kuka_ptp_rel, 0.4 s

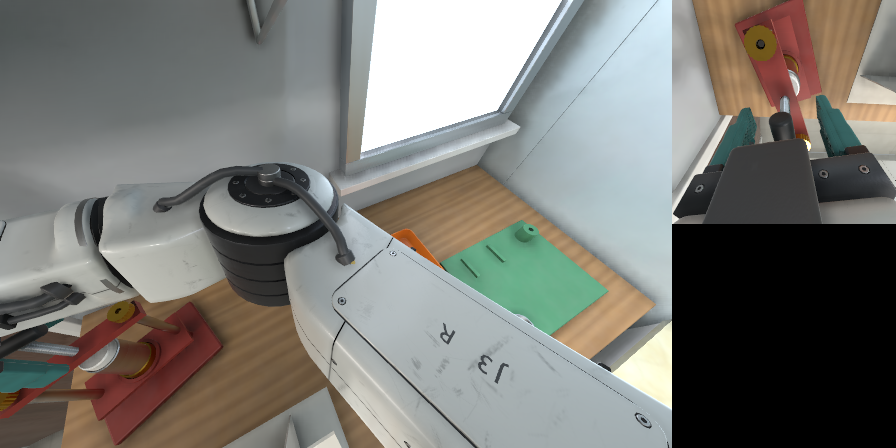R joints -32 82 -80 82 80 -99 169, 593 566 250, 0 0 -100, -83 -55 0, 70. Torso joints 524. Base. Head -6 54. Camera 515 188 585, 58 -6 -81, -10 -99 0

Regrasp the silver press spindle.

PTP_REL {A1 0.21, A2 1.09, A3 -1.41, A4 -0.05, A5 1.38, A6 1.19, A7 -40.39}
